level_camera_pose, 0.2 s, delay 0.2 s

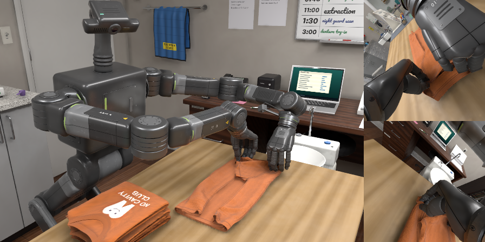R 197 525 1065, 0 100 1, 56 -1 83, 0, tips 14 38 125, 21 53 127, 3 52 126, -13 47 122, -28 48 109. L 300 525 987, 0 100 -1, 57 1 82, 0, tips 15 -39 125, 21 -51 126, 6 -50 125, -13 -47 122, -28 -49 110. Base. Camera 543, -1 34 94, 100 2 0
R549631516500600501556499583000t500500500i500500500m500500500r500500500l500500500 L575631497500600499557501582000t500500500i500500500m500500500r500500500l500500500 B500500500

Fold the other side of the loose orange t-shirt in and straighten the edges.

R549627514502600502557497582000t505537480i498477489m502487493 L574627495501600503557497582000t505462480i498521490m499510495l500499500
